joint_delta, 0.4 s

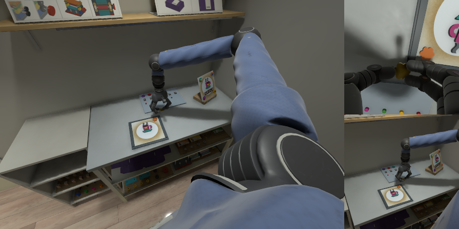R joints 104 61 -117 106 -74 1 61, 705 -467 859, 2 -1 -100, 30 95 -1, 17, tips 0 -23 159, 15 18 160, -15 17 160. Torso joints 672. Camera 118 -62 1492, 54 -48 -69, -66 -75 0

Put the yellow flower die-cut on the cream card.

R502511504629490477616485t500502499i500499499m500499499 T498
